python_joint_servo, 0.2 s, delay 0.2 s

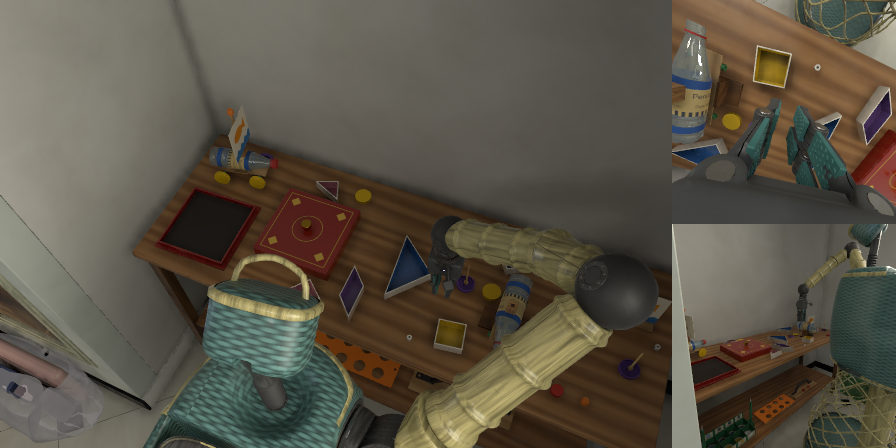R joints 146 31 29 130 -59 -48 56, 557 -164 931, 0 0 -100, -8 100 0, 20. Torso joints 559. Camera -203 -331 2309, 49 30 -82, 42 -90 -8
arm.servo_j([2.556, 0.533, 0.511, 2.260, -1.035, -0.840, 0.976])
arm.gripper.move(0.020)
torso.move(0.559)

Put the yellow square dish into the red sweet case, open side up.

arm.servo_j([2.460, 0.464, 0.399, 2.368, -1.282, -0.631, 1.121])
